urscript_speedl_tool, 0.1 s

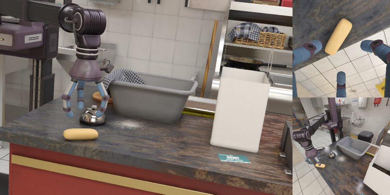R -145 323 1050, 0 100 0, 33 0 -94, 73, tips 0 -45 147, 39 22 147, -38 22 147. Camera 1335, 3 25 97, 99 -11 0

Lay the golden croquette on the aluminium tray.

speedl(in_tool([0.000, 0.001, 0.091, 0.00, 0.00, 0.00]), a=5)
rq_move(124)
set_thumb([0.000, 0.000, 0.000])
set_index([0.000, 0.000, 0.000])
set_middle([0.000, 0.000, 0.000])
